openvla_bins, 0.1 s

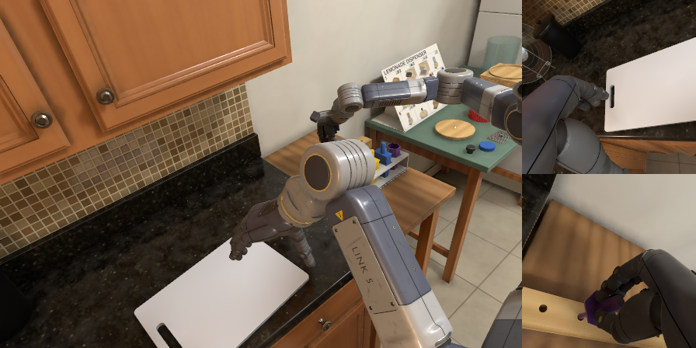R 230 -106 1201, 15 79 59, -37 -51 78, 8, tips 16 35 124, 24 58 125, 6 60 125, -10 40 63, -21 39 56. L 26 133 592, 15 79 59, 90 14 -42, 96, tips 15 12 123, 21 -106 124, 4 -106 125, -13 -107 122, -28 -104 102. Base. Camera 795, -15 -79 -59

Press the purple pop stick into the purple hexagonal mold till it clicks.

137 117 120 128 128 128 0 128 128 128 128 128 128 128 128 128 128 128 128 128 128 128 128 128 128 128 128 128 255 128 128 128 128 128 128 128 128 128 128 128 128 128 128 128 128 128 128
